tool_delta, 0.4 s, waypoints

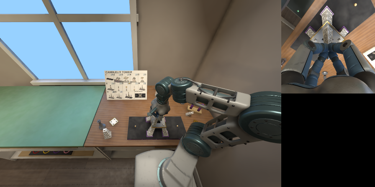R 113 534 331, 1 100 5, -1 -5 100, 0, tips 0 -9 156, 10 0 157, 0 10 157, -9 0 157. Base. Head 0 45. Camera 754, 0 71 71, 100 0 0

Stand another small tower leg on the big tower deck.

R500500506500500500500t500532475i453500453m500452448r547500452 B500500500
